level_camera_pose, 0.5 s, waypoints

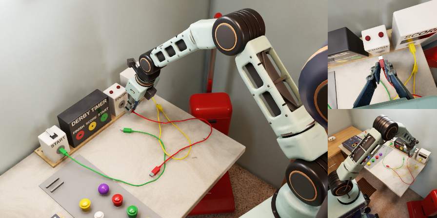R -118 961 990, -31 92 23, 64 2 77, 15. Base. Camera 1035, 0 70 71, 100 0 0
R471740498469592523564502577015 B500500500

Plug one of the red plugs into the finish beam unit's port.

R470740498469592524564501577000
